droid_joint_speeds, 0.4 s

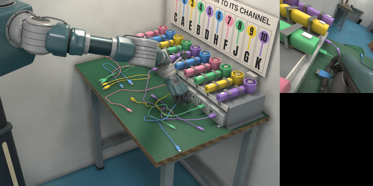R joints 73 42 -106 67 -125 84 -25, 591 -395 27, 24 -10 -97, -38 -93 0, 3, tips 18 33 106, 19 59 107, 6 45 62, -10 43 56, -22 42 51. Torso joints 758. Base. Camera -484 -1045 892, 64 54 -55, 65 -76 0

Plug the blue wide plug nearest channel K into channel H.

[-0.01, -0.10, 0.03, -0.26, 0.05, -0.07, -0.13, 1.00, 0.000, 0.000, 0.000, 0.000, 0.000, 0.000, 0.000, 0.000, 0.000, 0.000, 0.000, 0.000, 0.000, 0.000, 0.000, 0.000, 0.000, 0.000, 0.000]
